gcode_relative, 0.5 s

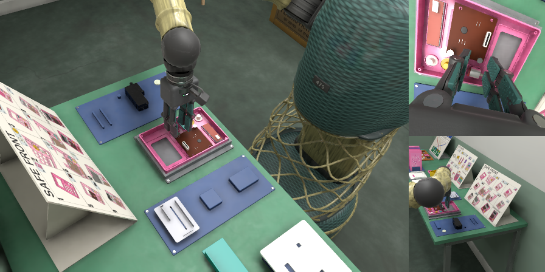R 640 -115 55, 7 10 -99, 100 -2 7, 33. Camera 1017 394 799, -43 -46 -78, -79 60 8

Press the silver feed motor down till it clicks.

G91 G1 X-0.2 Y0.0 Z-11.2 A-4.3 B-2.7 C0.1 S33.0
